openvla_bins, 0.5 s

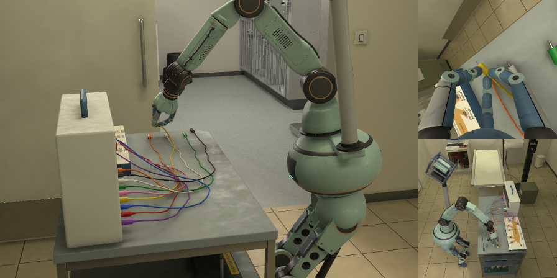R -198 -62 2068, -37 66 65, 47 74 -49, 10, tips 0 -19 147, 10 4 146, -8 4 146. Base. Camera 621, -1 -95 -30

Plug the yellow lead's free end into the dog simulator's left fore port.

108 114 91 71 157 121 0 128 128 128 128 128 128 128 128 128 128 128 128
